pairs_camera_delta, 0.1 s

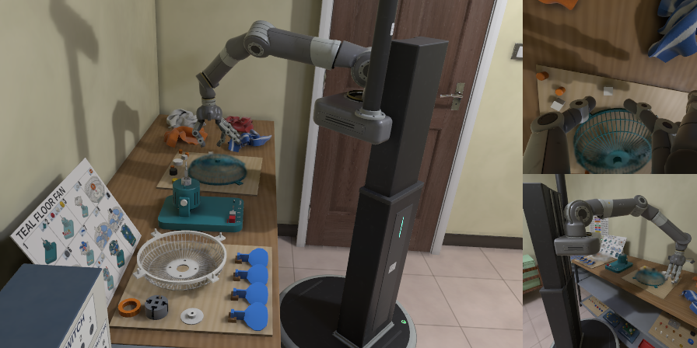R -225 -142 2006, 1 91 42, 100 -4 8, 48, tips 0 -37 176, 30 125 157, 0 35 178, -30 122 159. Base. Camera 805, 6 -91 -42

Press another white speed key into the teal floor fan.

position x=-4 y=+0 z=+9 rotation rx=+0.3 ry=-0.3 rz=+0.4 grip=+1 thumb thumb_x=+0 thumb_y=+0 thumb_z=+0 middle middle_x=+0 middle_y=-1 middle_z=+0 ring ring_x=+0 ring_y=+2 ring_z=-2 | base forward=+0 left=+0 turn_left=+0.0
